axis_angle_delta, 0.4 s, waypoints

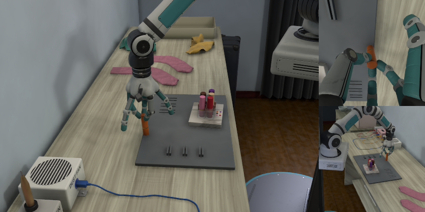R 512 439 867, 1 1 -100, 87 -50 0, 13, tips 0 -14 145, 89 -29 145, 9 12 145, -8 13 145, -89 -29 145. Camera 0 1263 1435, 42 -77 -48, -89 -46 -3

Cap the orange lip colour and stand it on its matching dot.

position: -0.4 -1.3 3.0; rotation: -0.76 0.63 0.19 0.9; gripper: 0.1; thumb: 0.0 2.5 -1.8; index: 0.1 0.0 0.0; middle: -1.4 -2.1 -1.6; ring: 1.4 -2.0 -1.5; little: 0.0 0.0 0.0
